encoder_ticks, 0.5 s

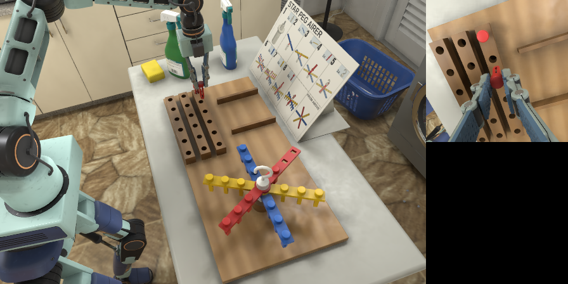R joints -75 60 -66 84 56 73 89, 479 350 148, 0 0 -100, 100 8 0, 19. Torso joints 397. Base. Camera 419 -509 843, 6 65 -76, 98 -18 -8
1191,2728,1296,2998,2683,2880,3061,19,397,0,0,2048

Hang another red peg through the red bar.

1294,2701,1245,3003,2669,2932,3116,0,397,0,0,2048
